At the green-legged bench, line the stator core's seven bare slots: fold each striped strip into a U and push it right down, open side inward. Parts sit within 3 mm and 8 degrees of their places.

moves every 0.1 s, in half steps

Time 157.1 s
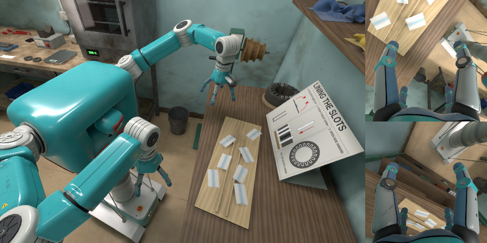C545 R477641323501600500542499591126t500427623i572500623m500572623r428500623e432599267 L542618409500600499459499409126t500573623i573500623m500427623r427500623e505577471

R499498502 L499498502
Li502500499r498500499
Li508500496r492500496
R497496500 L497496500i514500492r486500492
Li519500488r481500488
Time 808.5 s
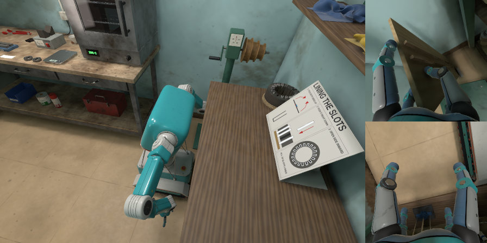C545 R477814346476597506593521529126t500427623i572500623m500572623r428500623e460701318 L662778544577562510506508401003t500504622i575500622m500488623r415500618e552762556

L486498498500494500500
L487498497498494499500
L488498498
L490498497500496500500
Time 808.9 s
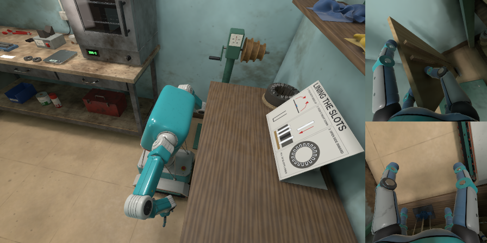C545 R477814346476597506593521529126t500427623i572500623m500572623r428500623e460701318 L659778543577562513510508401003t500504622i575500622m500488623r416500618e550764555

L491498498500496500500
L491498498500496500500
hold
L496498499500498500500
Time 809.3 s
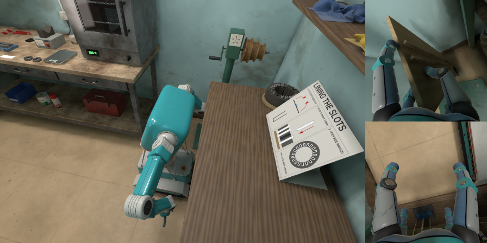C545 R477814346476597506593521529126t500427623i572500623m500572623r428500623e460701318 L658778543577562515513508401003t500504622i575500622m500488623r416500618e550765554

hold
L497498500
hold
hold
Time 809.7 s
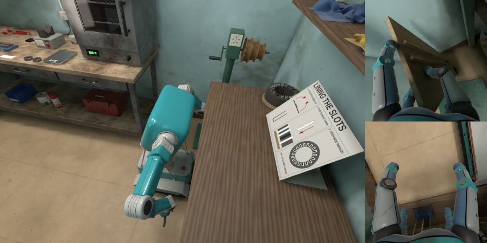C545 R477814346476597506593521529126t500427623i572500623m500572623r428500623e460701318 L657778543577562515513508401003t500504622i575500622m500488623r416500618e549765554

hold
L503498500
L506498499
L508498499500502500500
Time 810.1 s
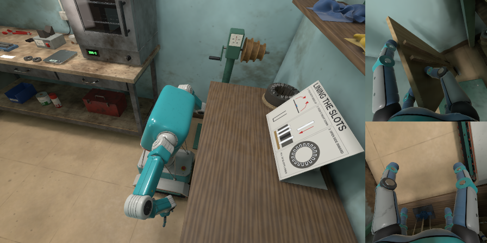C545 R477814346476597506593521529126t500427623i572500623m500572623r428500623e460701318 L658778543577562515513508401003t500504622i575500622m500488623r416500618e550765554

L511498499
L514498502500502500500
L519498503500502500500
L523498504500504500500
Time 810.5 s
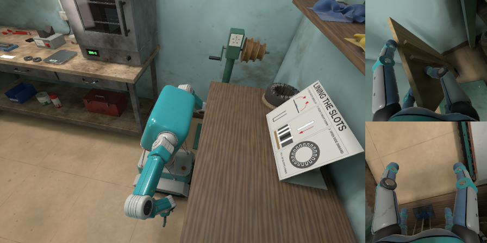C545 R477814346476597506593521529126t500427623i572500623m500572623r428500623e460701318 L661778543577562514511508401003t500504622i575500622m500488623r416500618e552763554

L525498505500504500500
L523498506500506500500
L525498508500506500500
L522498511501506498500
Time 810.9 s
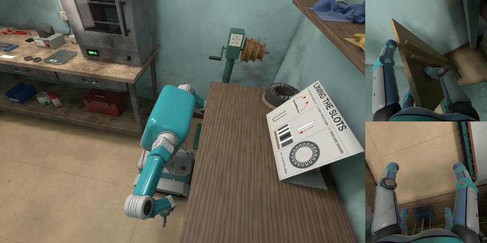C545 R477814346476597506593521529126t500427623i572500623m500572623r428500623e460701318 L667779544577563511507508401003t500504622i575500622m500488623r415500618e556760554

L520498514501506498500
L517496517
L516496516500504500500
L510496513
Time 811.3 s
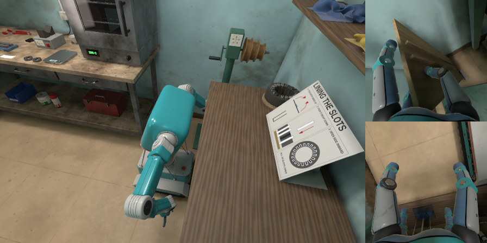C545 R477814346476597506593521529126t500427623i572500623m500572623r428500623e460701318 L671779547577563508503508400003t500504622i575500622m500487623r414500617e559757555

L507496514
L505496509500502497500
L503496505
L500494503t500478482m500536469e501496508
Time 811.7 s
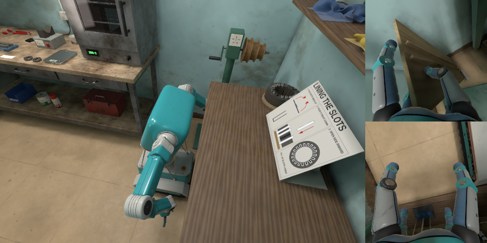C545 R477814346476597506593521529126t500427623i572500623m500572623r428500623e460700318 L672779549577563507502508400003t500504622i575500622m500487623r414500617e560756556

hold
L500492500
hold
L500490500503502497500
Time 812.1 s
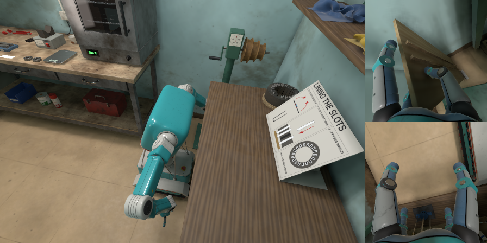C545 R477814346476597506593521529126t500427623i572500623m500572623r428500623e460701318 L672778549577563507502508400003t500504622i575500622m500487623r413500616e560756557

L500488500
hold
L500486500
L499486502
